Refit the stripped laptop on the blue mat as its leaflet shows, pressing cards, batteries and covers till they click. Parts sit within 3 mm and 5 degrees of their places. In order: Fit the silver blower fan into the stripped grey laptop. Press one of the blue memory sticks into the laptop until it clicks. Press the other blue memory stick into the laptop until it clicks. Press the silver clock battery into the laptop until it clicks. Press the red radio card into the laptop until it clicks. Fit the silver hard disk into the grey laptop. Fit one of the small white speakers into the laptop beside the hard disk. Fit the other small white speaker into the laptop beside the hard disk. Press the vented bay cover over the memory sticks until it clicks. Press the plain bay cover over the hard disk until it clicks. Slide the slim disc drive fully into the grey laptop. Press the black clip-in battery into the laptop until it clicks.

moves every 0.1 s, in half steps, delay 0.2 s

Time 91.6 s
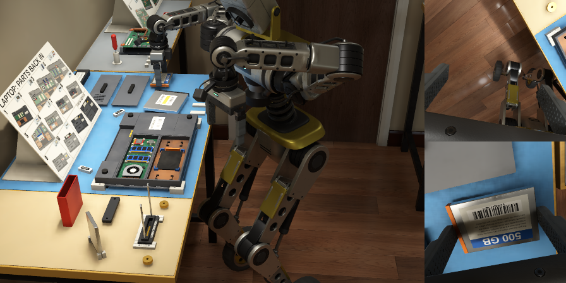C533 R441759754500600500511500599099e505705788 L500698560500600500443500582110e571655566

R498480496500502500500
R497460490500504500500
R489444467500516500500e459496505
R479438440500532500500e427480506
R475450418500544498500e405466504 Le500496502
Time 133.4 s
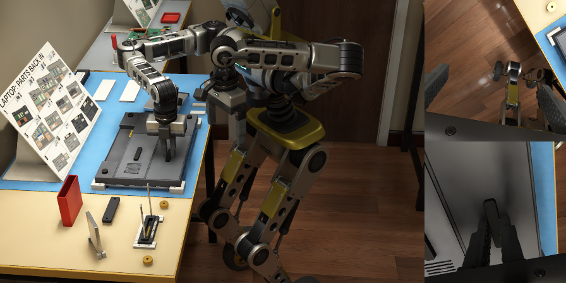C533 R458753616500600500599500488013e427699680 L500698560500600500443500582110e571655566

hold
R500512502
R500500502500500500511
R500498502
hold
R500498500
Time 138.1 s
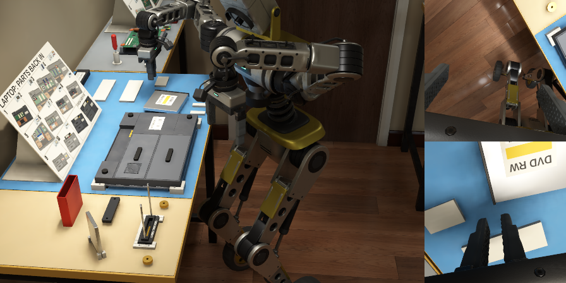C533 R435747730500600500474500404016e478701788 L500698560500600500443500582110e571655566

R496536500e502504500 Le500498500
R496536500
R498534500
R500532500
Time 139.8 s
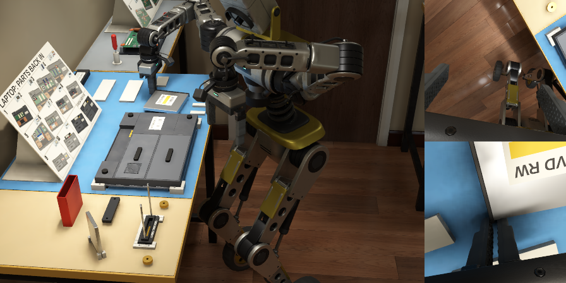C533 R435760730500600500473500404003e478700788 L500698560500600500443500582110e571654566

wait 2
R500492498500498500500
R499482492
R494478475498492500500
R489482459498488498500
R486488451500484498500
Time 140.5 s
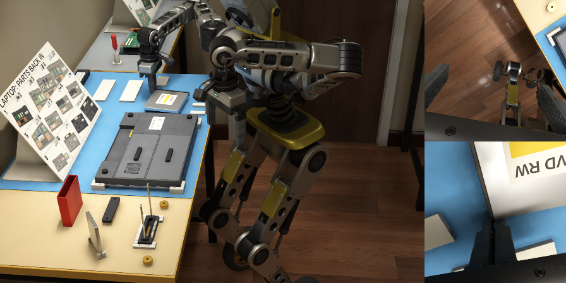C533 R435758729499600501474500403003e475700787 L500698560500600500443500582110e571654566

R488494449498482500500
R491498459498486500500
R494500471498492500500
R495500486
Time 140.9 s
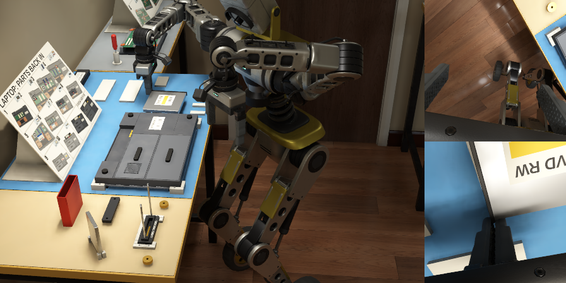C533 R432756719500600500486500401003e463700783 L500698560500600500443500582110e571654566

R498500496
hold
hold
R500500496
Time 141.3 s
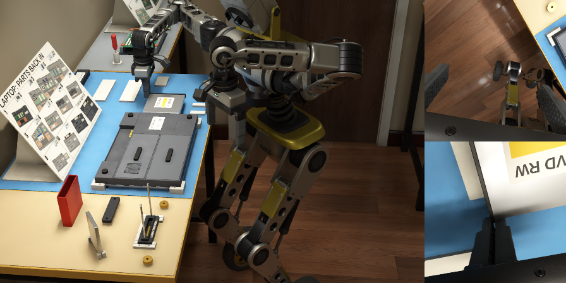C533 R431756716500600500488500401003e461700782 L500698560500600500443500582110e571654566

R501500494
R501498492
R501498492
R499498492
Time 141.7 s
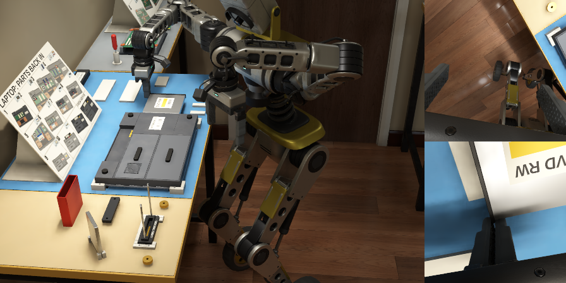C533 R431757716500600500488500401003e460700782 L500698560500600500443500582110e571654566

R499500492
R499500492498500498500
R499500490
R499498490
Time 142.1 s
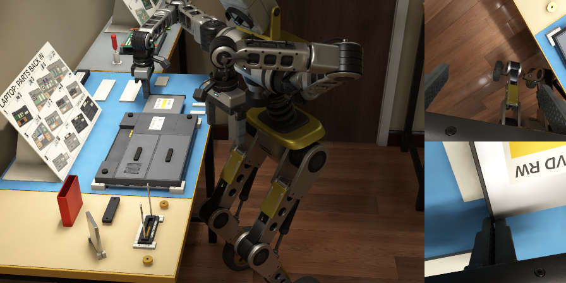C533 R431756714500600500488500401003e458700781 L500698560500600500443500582110e571654566

R499498490
hold
hold
hold
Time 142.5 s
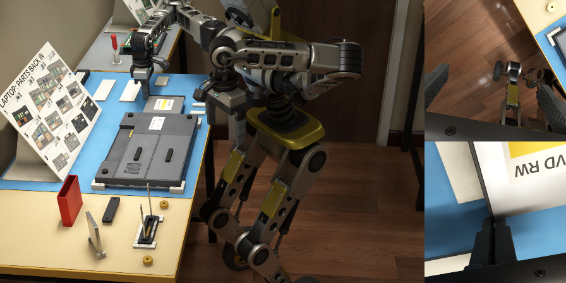C533 R431756712500600500488500401003e456700780 L500698560500600500443500582110e571654566

R501500494
R499500486498502500500
R498500476
R497498470
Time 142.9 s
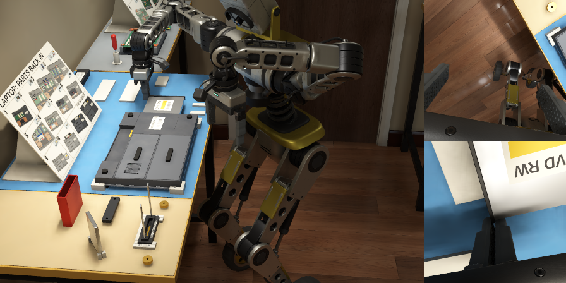C533 R431756711500600499487499401003e455700779 L500698560500600500443500582110e571654566

R497498464
R496498457
R496500451
R494500449
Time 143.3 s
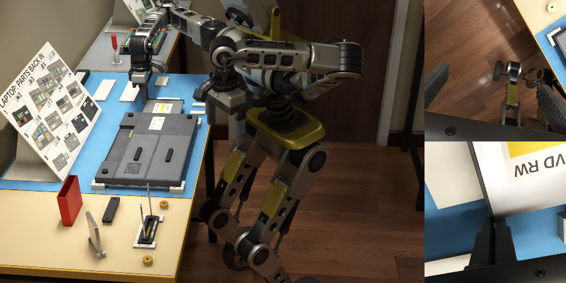C533 R430756703500600499487499401003e447700774 L500698560500600500443500582110e571654566

R494498449
R496498453
R495500459
R497500466e473494468
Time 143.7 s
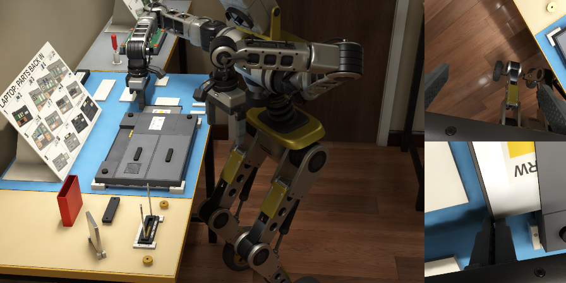C533 R429756693500600499487499401003e437700765 L500698560500600500443500582110e571654566

R496498474
R497500484500500500510
R499500492500500500507
hold
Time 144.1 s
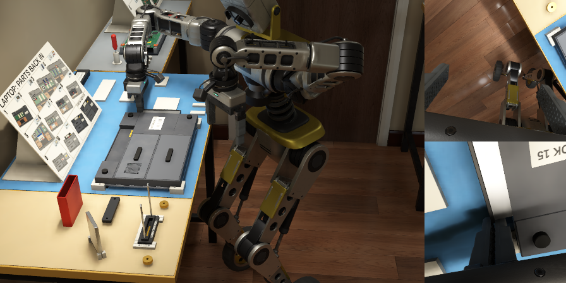C533 R428756687500600499487499401013e433700759 L500698560500600500443500582110e571654566

R494500501
R490500505
R493500513500498500500
R500498520502498500490
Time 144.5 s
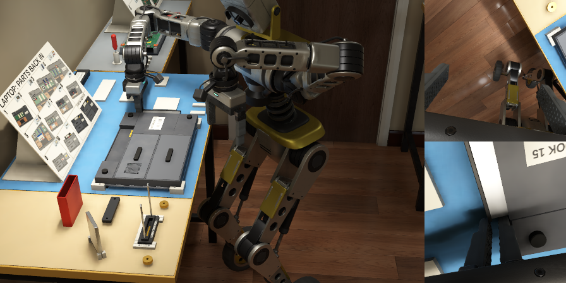C533 R427756687500600499487499401010e433700759 L500698560500600500443500582110e571654566

R508498523
R514500521
R527500514
R536500503
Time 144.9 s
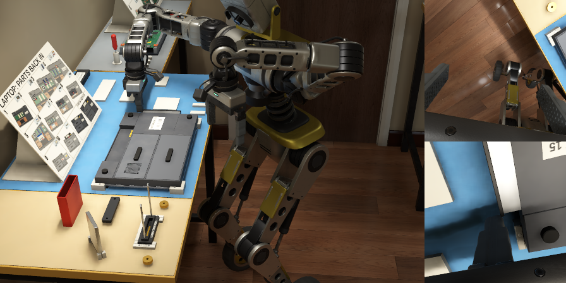C533 R428756691500600500488500401000e436700763 L500698560500600500443500582110e571654566

R535500491
R527500484
R516500481
R506500480
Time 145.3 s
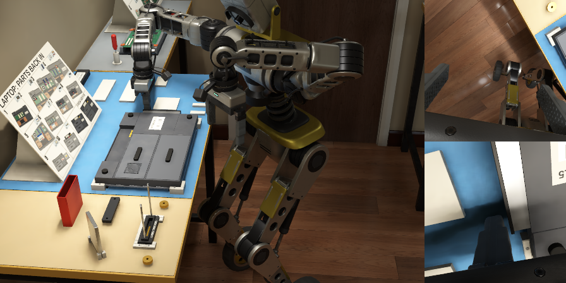C533 R435756690500600500488500401000e435700762 L500698560500600500443500582110e571654566

R498500480
R498500480
R498500482
R497500486
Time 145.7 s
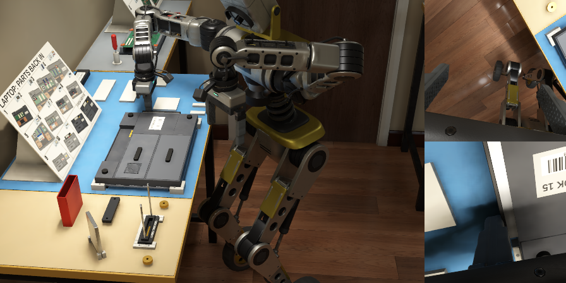C533 R435756686500600500488500401000e432700758 L500698560500600500443500582110e571654566

R499500490
R499500492
hold
R499500492
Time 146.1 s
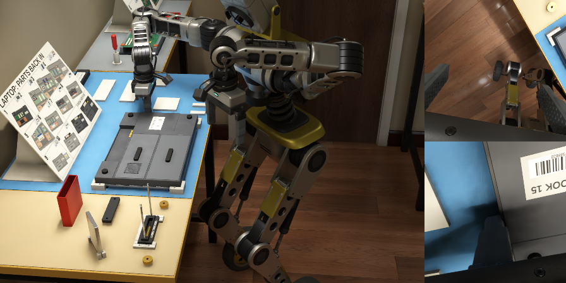C533 R435756684500600501488501401000e431700756 L500698560500600500443500582110e571654566

hold
hold
R500490504
R498476518
R483458533498506500500
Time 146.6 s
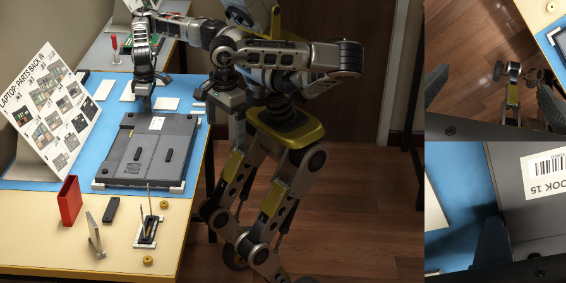C533 R435756685500600501488501401000e431700756 L500698560500600500443500582110e571654566

R464450543500516500540
R437460559500532500540
R418478573500544500540
R409490583500552500529
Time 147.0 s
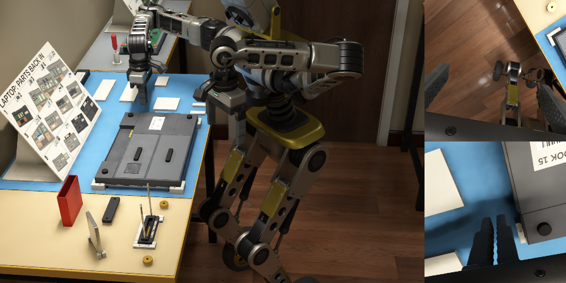C533 R428747693500600500476500403037e438698765 L500698560500600500443500582110e571654566

R407494582500554500500
R407496582500558500500
R407496582502562500500
R407496584502564500500
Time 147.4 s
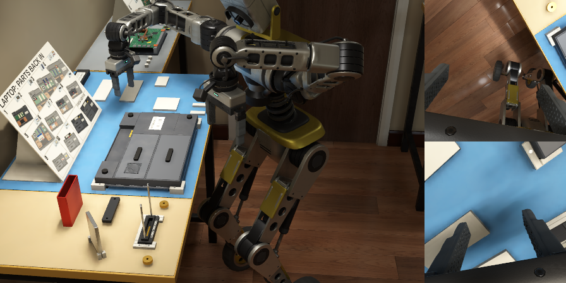C533 R408745711501600499440500420066e446699772 L500698560500600500443500582110e571654566

R405498582502562502500
R405498582502562502500
R405496580502560502500
R405496582502558500500
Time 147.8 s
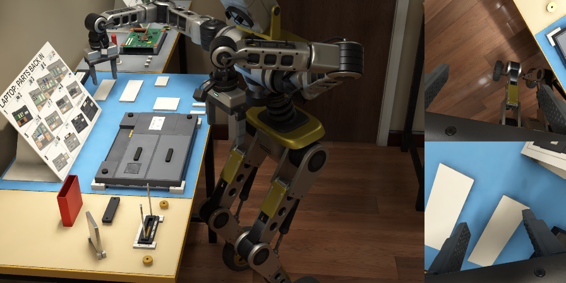C533 R389744729501600499411500455066e445699772 L500698560500600500443500582110e571654566

R405498580502556500500
R411498575502550502500e460492456 Le500500502
R420496568502542502500e456486448
R437494553502530502500
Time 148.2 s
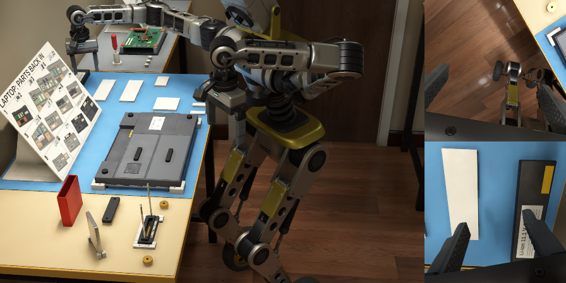C533 R369743746501600499400501494066e438698765 L500698560500600500443500582110e571654566

R457498535502518502500
R477500516502508502500
hold
hold
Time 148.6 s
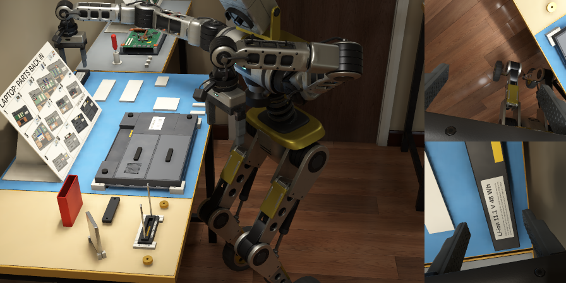C533 R360743754501600499400501509066e431696757 L500698560500600500443500582110e571654567

hold
R500514496
R501528494
R499534492
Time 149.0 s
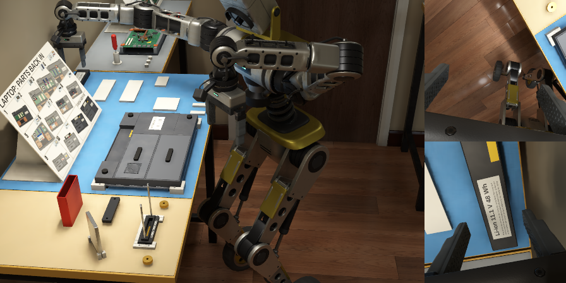C533 R360744754500600500400500509066e431697757 L500698560500600500443500582110e571654566

R499534492
R499534490
R501534492
R501532494
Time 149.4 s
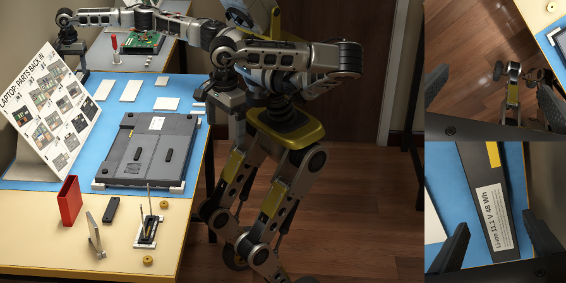C533 R360751752500600500400500509066e431699757 L500698560500600500443500582110e571654566

R500530498
R500524500
R500516500
hold
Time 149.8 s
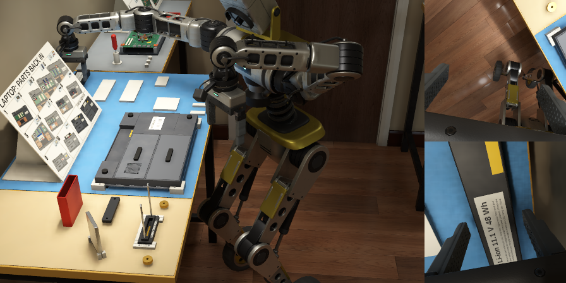C533 R360757752500600500400500509066e431701757 L500698560500600500443500582110e571654566

hold
hold
R500500500500500500460
R500500500500500500460
R500500500500500500460
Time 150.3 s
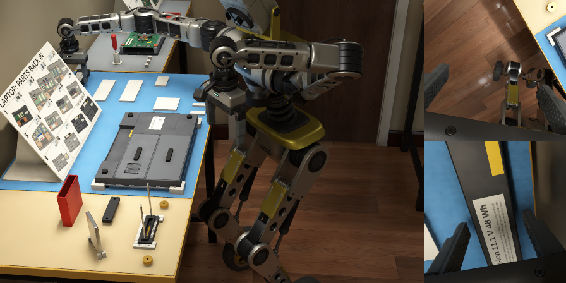C533 R360758752500600500400500509066e431701757 L500698560500600500443500582110e571654566

R500500500500500500490
R500500500500500500490
R500500500500500500490
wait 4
R502480498
R506458497500496500500
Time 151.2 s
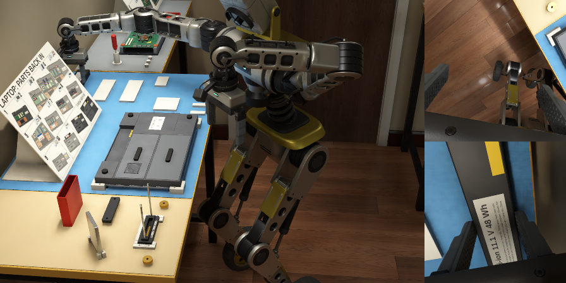C533 R360758752500600500400500509049e432701757 L500698560500600500443500582110e571654566

R529436488500486500500
R556426481500472500500
R577438472500460500500
R587460463500452500500
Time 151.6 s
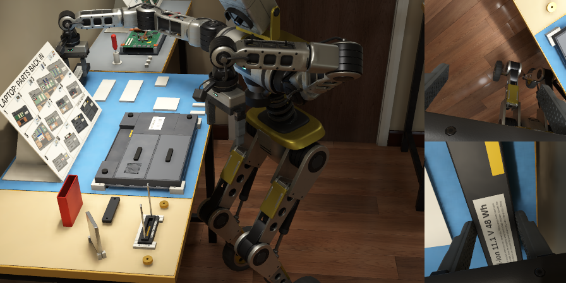C533 R366747749500600500400500499049e436699763 L500698560500600500443500582110e571654566

R588482457500448500500
R584494455498446498500
R578498454498446498500
R572498452500446498500
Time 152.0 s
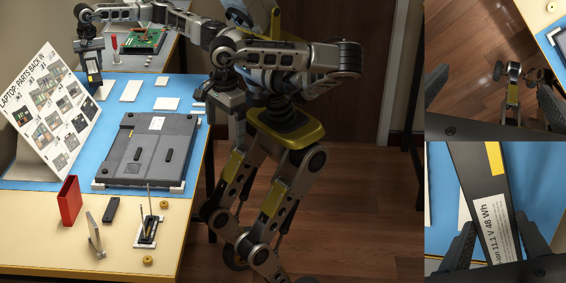C533 R383742741499600500407499463049e447699773 L500698560500600500443500582110e571654566

R568498450500446498500
R565500445498444498500
R559500445498446498500
R555498442500446500500
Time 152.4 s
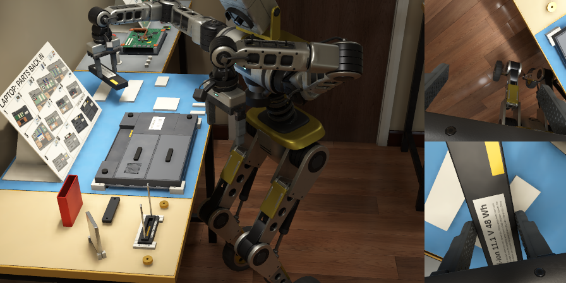C533 R398742731500600500429500430049e452700777 L500698560500600500443500582110e571654566

R549498440500446500500
R545498438500446498500
R541498437498448498500
R538498435498448500500
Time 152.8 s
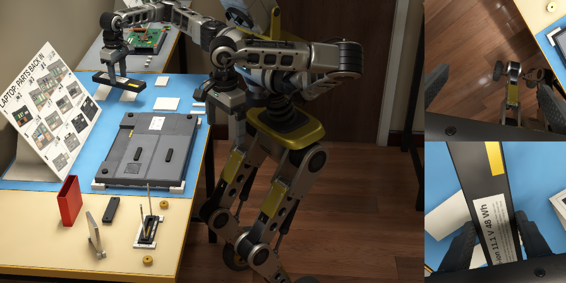C533 R409742718500600501462501408049e450699776 L500698560500600500443500582110e571654566

R534498433500448500500
R530500430500446500500
R526500430500446500500e457490460 Le502500500
R524498430500448500500
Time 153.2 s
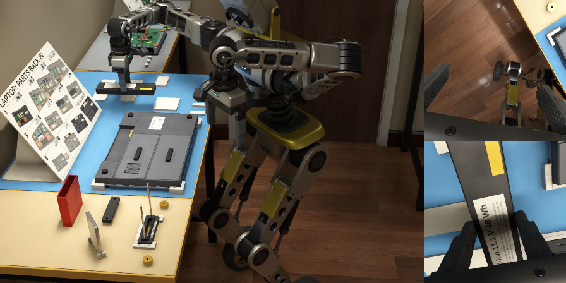C533 R416742704500600500500500400049e442699770 L500698560500600500443500582110e571654566

R518496427500448500500
R516498425498448498500
R513498423498448500500
R509498422500448500500
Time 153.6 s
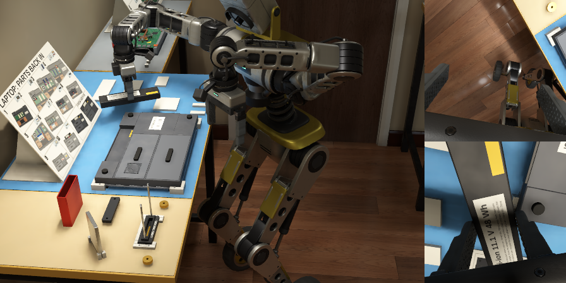C533 R420742688500600500539500408049e433697758 L500698560500600500443500582110e571654567

R505498420500446500500
R503498418500448500500e464488423
R499498418498448500500e471488421
R495498415498448502500
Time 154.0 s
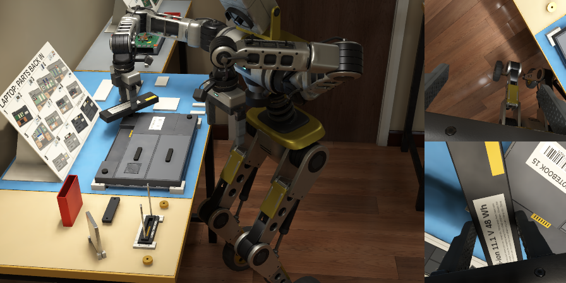C533 R421742671500600501571500430049e424695742 L500698560500600500443500582110e571654566

R491500411498448502500
R490500407500448500500
R488502409500450500500
R487508413498454500500
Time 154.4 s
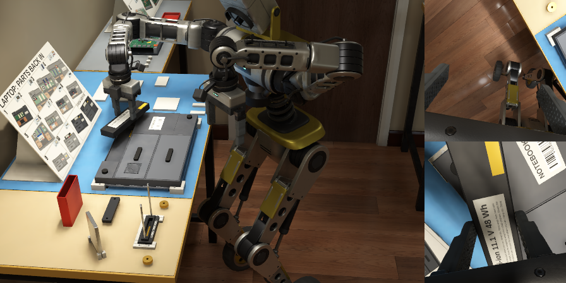C533 R420742652500600500593500462049e419694724 L500698560500600500443500582110e571654567

R488514433498466500500
R490516455500478502500
R494510477
hold
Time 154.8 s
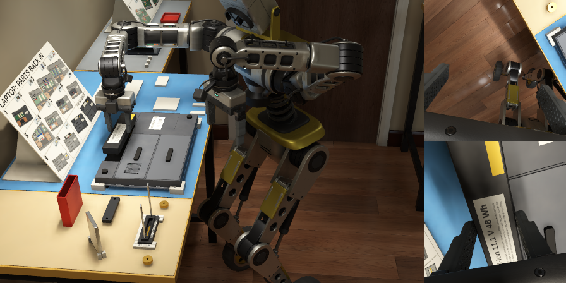C533 R417745638500600500599500488049e419696709 L500698560500600500443500582110e571654567

hold
hold
R498502500496500500500
R498508500494500499500
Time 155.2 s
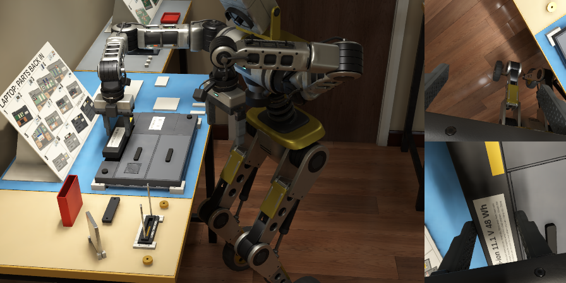C533 R417746637500600500599500489049e419696708 L500698560500600500443500582110e571654567

R498512502
R500510500
R500506502
R500504502
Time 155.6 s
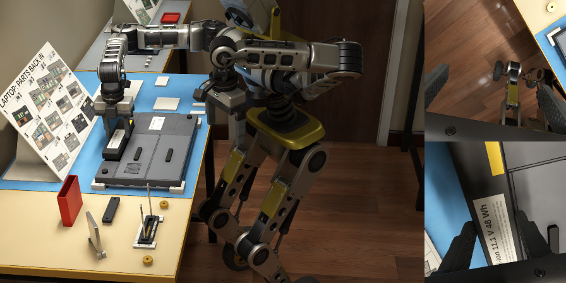C533 R417748637500600498599500489049e418697710 L500698560500600500443500582110e571654566

R502504502502500500500
R502504500506500501500
R502504498
R502506498
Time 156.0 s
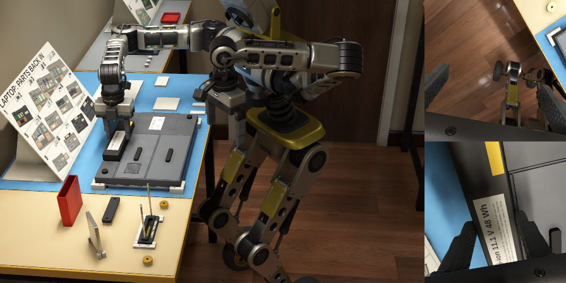C533 R417749637500600499599500489049e418698709 L500698560500600500443500582110e571654566

R502510500
R500514500
R500518500
R500516500
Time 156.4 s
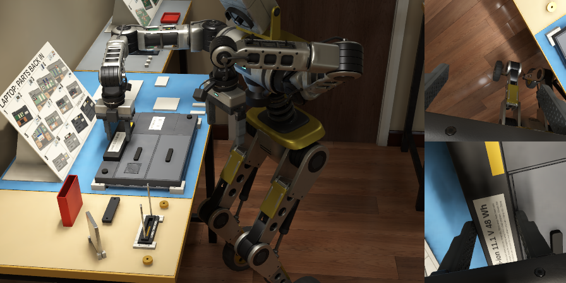C533 R417751637500600500599500489049e419698709 L500698560500600500443500582110e571654566

R500518500
R500520500
R500520500
hold
